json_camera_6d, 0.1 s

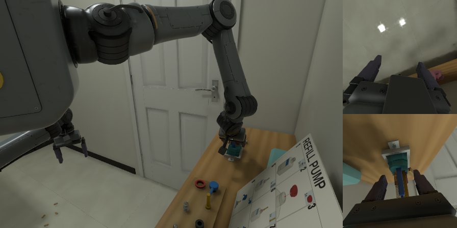R 282 125 760, 37 46 81, -87 -12 48, 69. L -460 201 796, 5 93 36, 92 -18 34, 94. Base. Camera 479, -5 -93 -36
{"right": {"position": [0.282, 0.125, 0.760], "rotation": [-0.317, 0.880, -0.354, -0.871, -0.123, 0.476], "gripper": 0.069}, "left": {"position": [-0.460, 0.201, 0.796], "rotation": [-0.386, -0.310, 0.869, 0.921, -0.182, 0.344], "gripper": 0.094}, "base": [0.000, 0.000, 0.000]}

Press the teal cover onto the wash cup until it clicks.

{"right": {"position": [0.282, 0.125, 0.760], "rotation": [-0.318, 0.880, -0.354, -0.871, -0.123, 0.476], "gripper": 0.094}, "left": {"position": [-0.460, 0.201, 0.796], "rotation": [-0.386, -0.310, 0.869, 0.921, -0.182, 0.345], "gripper": 0.094}, "base": [0.000, 0.000, 0.000]}
